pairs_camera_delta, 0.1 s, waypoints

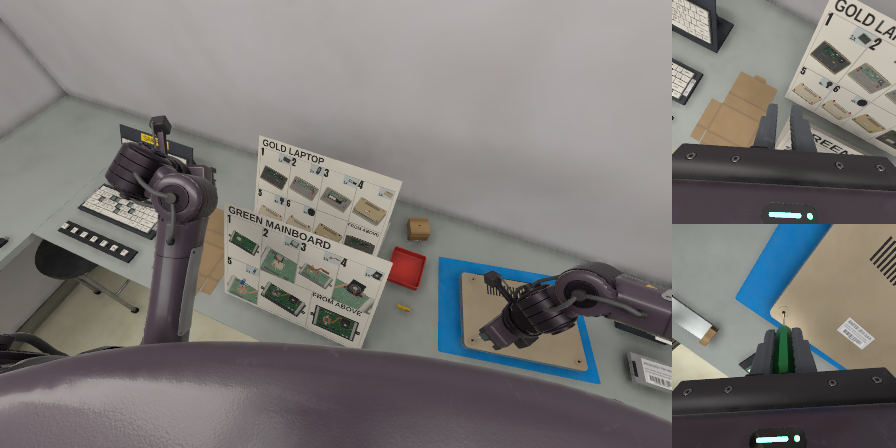R 355 252 653, 0 52 85, 86 -44 27, 17. L -288 -88 622, -1 -5 100, 100 0 1, 14. Base. Camera 813, 0 -52 -85

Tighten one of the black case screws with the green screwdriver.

R: position x=-2 y=+0 z=+0 rotation rx=-0.1 ry=-13.2 rz=-21.3 grip=-17 | L: position x=-1 y=+0 z=+1 | base forward=+0 left=+0 turn_left=+0.0
